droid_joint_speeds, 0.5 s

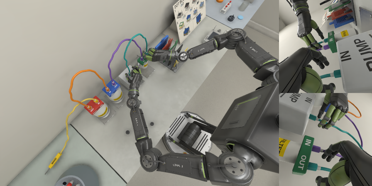R joints 78 37 -98 91 -42 -29 53, 674 -77 995, 98 -6 -18, 11 96 26, 45, tips 15 16 124, 24 77 126, 7 77 125, -10 41 66, -21 39 60. L joints 54 36 -62 77 -16 16 5, 675 92 960, 95 -25 -18, 20 94 -27, 45, tips 15 -16 124, 24 -77 125, 6 -77 125, -10 -40 66, -21 -39 59. Torso joints 401. Base. Camera 356 352 1670, 24 -25 -94, -76 -65 -2

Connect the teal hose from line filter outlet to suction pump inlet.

[0.11, 0.13, -0.09, 0.29, 0.25, -0.07, -0.18, 0.52, 0.000, 0.000, 0.000, 0.000, 0.000, 0.000, 0.000, 0.000, 0.000, 0.000, 0.000, 0.000, 0.000, 0.000, 0.000, 0.05, 0.21, -0.13, 0.31, 0.01, -0.15, 0.12, 0.53, 0.000, 0.000, 0.000, 0.000, 0.000, 0.000, 0.000, 0.000, 0.000, 0.000, 0.000, 0.000, 0.000, 0.000, 0.000, 0.000, 0.000, 0.000, 0.000]
